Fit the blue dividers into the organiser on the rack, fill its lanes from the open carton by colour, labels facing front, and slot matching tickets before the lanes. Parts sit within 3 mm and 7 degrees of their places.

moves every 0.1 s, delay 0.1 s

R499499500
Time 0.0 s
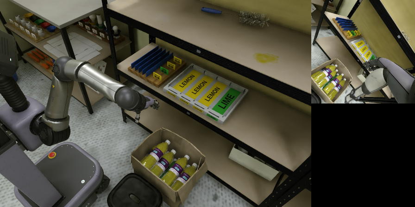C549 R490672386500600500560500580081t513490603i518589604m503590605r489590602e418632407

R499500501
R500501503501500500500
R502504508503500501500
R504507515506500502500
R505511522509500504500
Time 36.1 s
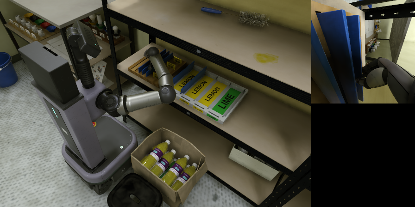C549 R496721544542576549424501565005t513531605i518549605m503548606r489550602e514698438

Rt500501499i500495500m500499499r500495500
Rt500504499i500498500m501497499r500494500
Rt501510497i500498499m501496498r500494500
Rt501513496i499497498
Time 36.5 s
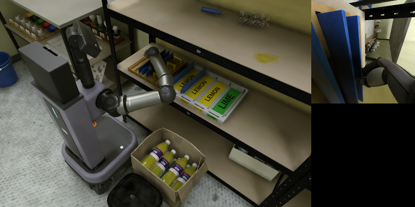C549 R496721544542576549424501565002t512531605i518546606m503546606r489544602e514698438

Rt501512496
R499497500t501510497
R499485500m500495498
R499472500
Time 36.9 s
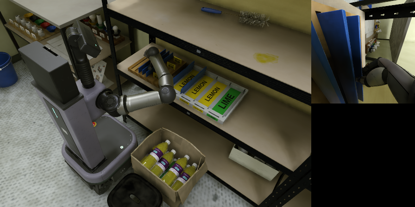C549 R496721544542576549424501565001t512533605i517547605m504547606r489540602e514698438

R500461500
R503458497e497490504
R515463488
R529472476
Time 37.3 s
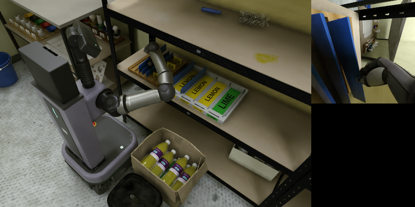C549 R497709543542576549424501565001t513533605i517547605m503546606r489540602e513695439

R543483466
R550491459t499509497i500494498
R554497456
R556499455
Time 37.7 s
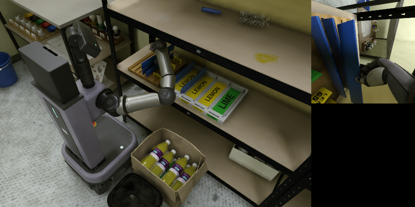C549 R510704533542576549424500565000t514533605i517548606m503545606r489540602e514698429

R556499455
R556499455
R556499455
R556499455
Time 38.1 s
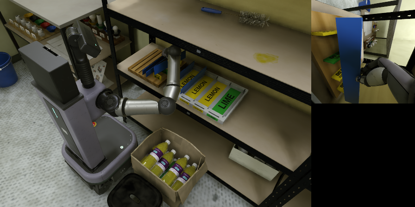C549 R526704520542576549424500565000t513534605i517547605m503545606r489540602e513702421

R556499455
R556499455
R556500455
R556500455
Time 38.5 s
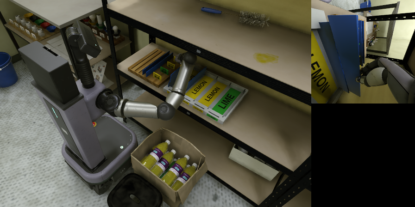C549 R546704504542576549424500565000t512533605i517547605m503544606r489540602e512704415

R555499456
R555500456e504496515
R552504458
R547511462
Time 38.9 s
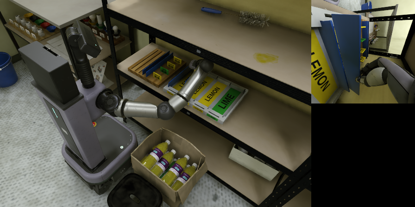C549 R565704489542576549424500565000t513533605i517546605m503545606r489540602e513703418

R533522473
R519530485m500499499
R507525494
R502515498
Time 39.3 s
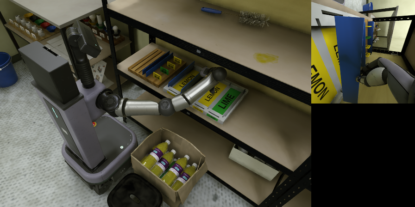C549 R575711481542576549424500565000t512534605i517547605m503545606r489540602e514704420

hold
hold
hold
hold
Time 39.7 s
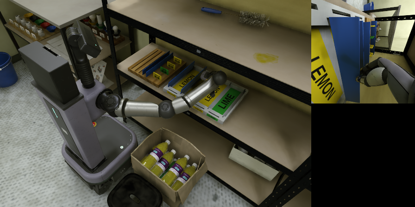C549 R576714481542576549424500565000t512534605i517547605m503545605r489540602e514705420

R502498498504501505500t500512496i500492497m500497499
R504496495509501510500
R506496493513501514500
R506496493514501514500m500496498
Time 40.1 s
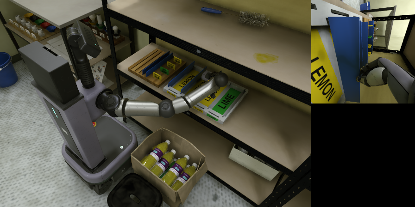C549 R577713479536576554425489565000t512535605i518547605m503545606r489540602e514705422

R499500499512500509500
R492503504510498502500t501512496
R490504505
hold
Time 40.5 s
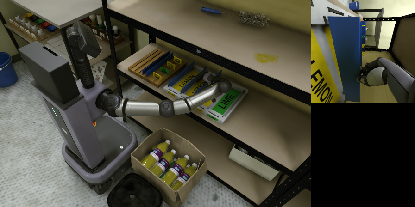C549 R576714480531571563425477562000t512535605i518547605m502545606r489540602e514708420

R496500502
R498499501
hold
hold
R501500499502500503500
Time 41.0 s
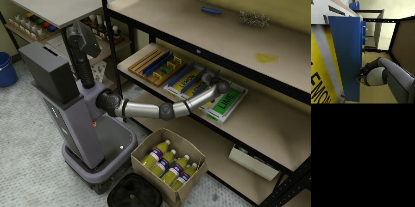C549 R575714481531570564425477562000t512535605i518547605m502545606r489540602e514708419

R502501498504500506500t501509497i499494498m501497499
R502501498t500503499i500498499m500499499
Rt500499500i500501500m500501500r500501500
R500500500501500501500t500498500i500502500m500502500r500503500
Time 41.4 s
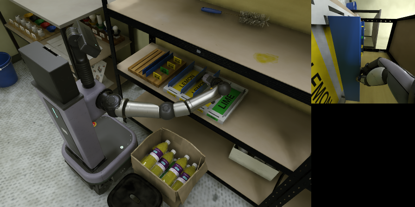C549 R575714480527570566426471561000t512534605i518548606m503546606r489540602e514708421

Rt500497500i500503500m500504500r500504500
Rt500495500i500504500m500505500r500505500
Rt500491500i500507500m500507500r500509500
Rt500493500i500504500
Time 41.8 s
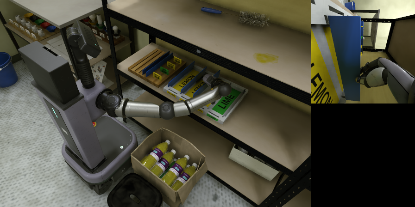C549 R576714480527569567426470561008t512530605i518552606m503550606r489545602e514708421

Ri500501500r500508500
hold
hold
hold
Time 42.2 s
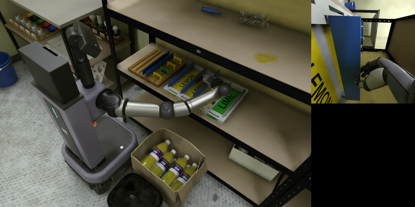C549 R576714480527569567426470561017t512525605i518554606m503554606r489553602e514708421

R499499500499500500500
R498499501495501497500
R498500502491502493500
R497500502488503490500
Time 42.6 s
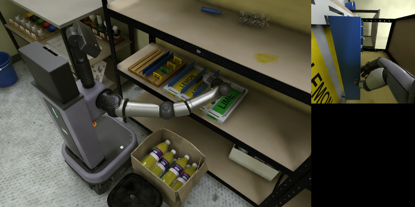C549 R575714480528571565426473562017t512525605i518554606m503554606r489554602e514708420

R497502502486503489500
R496501502486504489500
R497502503486503489500m501499499
R497501502490502492500
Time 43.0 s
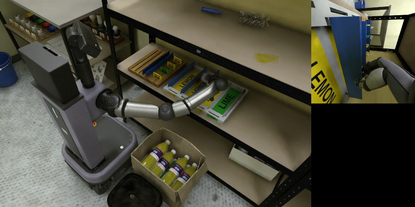C549 R575715480538575554426489567017t512525605i518554606m503554606r489554602e513707417

hold
R499499500498501498500
hold
hold
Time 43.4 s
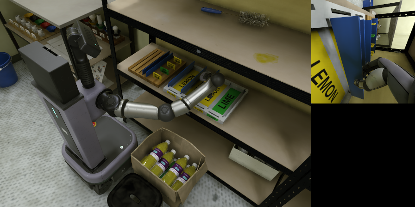C549 R575716480544577547427500569016t512525605i518554606m504553605r489554602e513707416

hold
R499500501t500507499i499494499m500496500r500496500
hold
Ri500494500m500496501r500496500
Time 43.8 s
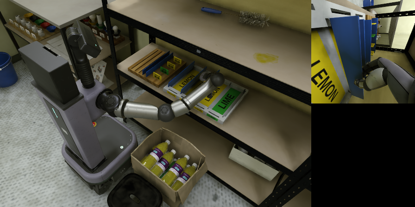C549 R575716481544576547427500569012t512527605i518551605m504552605r489552602e513707416

R499500500t500504500i500496500m500496500r500495500
Rt500503500i500496500m500495500
Rt500504500i500495500m500494500r500495500
Rt501500500i500499500m500499500r501494500
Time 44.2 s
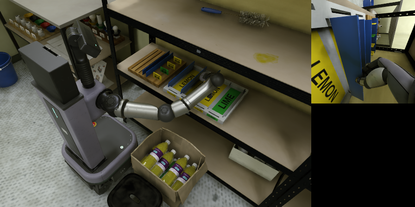C549 R575716481544576547427500569003t512531605i518546606m504546606r489546602e513707416

R500499500500499500500t501505498i500498499m500500499
R501496500499497500500t501509497i500497498m500499498
R501493500499494500500
R501492500i500495499m500497499r500498500
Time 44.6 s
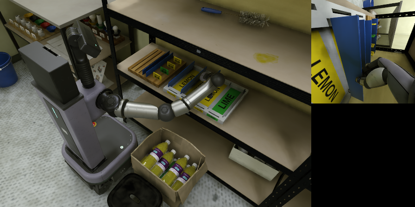C549 R575715480543577548426500567001t512533604i518546605m503547605r490542602e513706418

R500494500i499495498
hold
hold
hold
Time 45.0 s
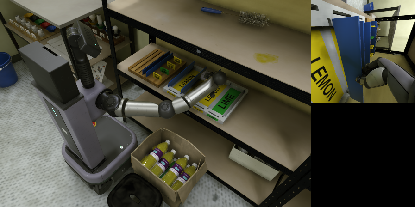C549 R575714480541577549424500565001t512533604i517546605m503547606r490540602e514705420

hold
hold
hold
R498498500
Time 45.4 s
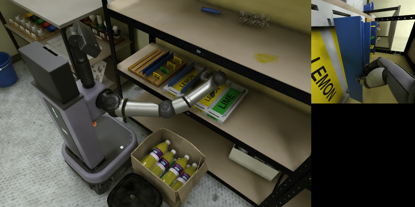C549 R575714480542577549424500565001t512533604i517546605m503547606r490540602e514705420

hold
hold
R499499500
hold
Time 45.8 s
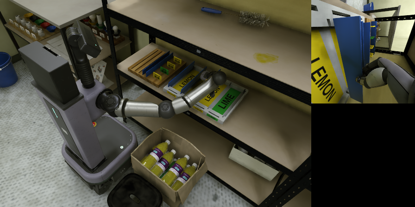C549 R575714480542577549424500565001t512533604i517546605m503547606r490540602e514705419

hold
R501500499501498502500
R502501498501496504500
R501501499
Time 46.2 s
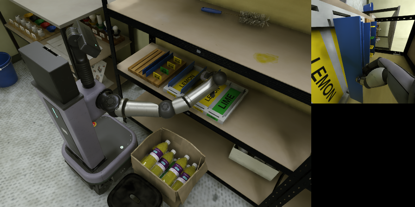C549 R575714480539577550423499563001t512533604i517546605m503547606r490540602e514705421

R500501500500497503500
R498501501499498502500
R498501502
R498501502498498501500
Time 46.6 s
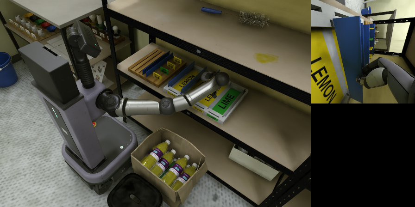C549 R575715480536579551421496561001t512533604i517546605m503547606r490540602e514704424

hold
R501500501
R503500499499501500500
R503500500
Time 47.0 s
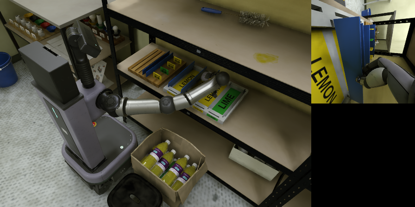C549 R576715481535579550420497560001t512533604i517546605m503547606r490540602e515704426

R502500501500499500500t499506498
hold
hold
hold
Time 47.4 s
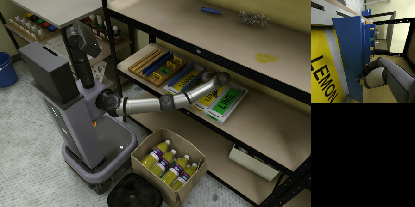C549 R576716481534580550420497560001t512533604i517546605m503547606r490540602e515703428

hold
hold
R499501499501501500500
R498502499502501499500
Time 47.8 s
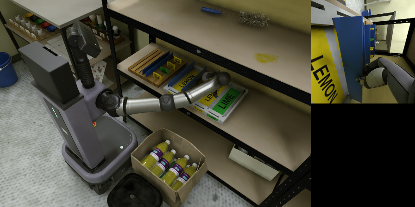C549 R576716481534579550420497560001t512533604i517546605m503547606r490540602e515703428

R497502499503502499500
R497502500
R496501501502502499500
R496501501
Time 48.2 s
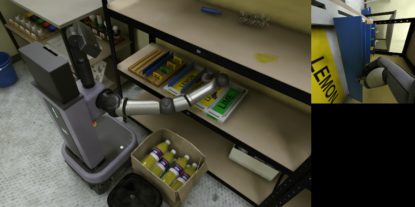C549 R576717481536578552421496561001t512533604i517546605m503547606r490540602e515705424

R496501501501502499500
R497501501501502499500
R500500499501500499500
R502500497501497499500
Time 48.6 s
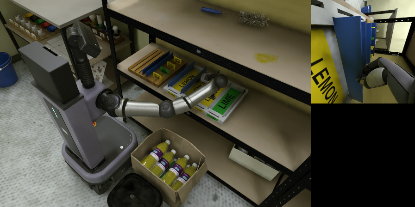C549 R575717481537577552422496563001t512533604i517546605m503547606r490540602e514706421

R502500498501497499500
R499501499501499499500
hold
R498500500
